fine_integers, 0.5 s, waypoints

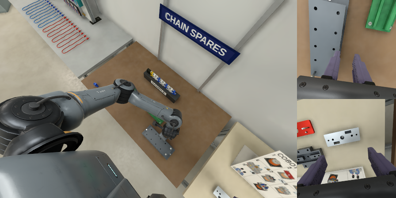R 340 -486 187, 0 0 -100, 0 100 0, 94. L 328 20 74, 0 0 -100, 100 2 0, 30. Base. Head 47 69. Camera 198 41 920, 25 27 -93, 73 -68 0
33987,-48591,18651,-6,-31412,11,9400,32840,1977,7415,-21933,-22466,23,3046,0,0,0,8179,11991

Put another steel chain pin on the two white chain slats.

33986,-48597,18635,-7,-31423,-2,9400,29566,-7310,6879,-21920,-22538,14,3046,2,-6,-3,8176,11991
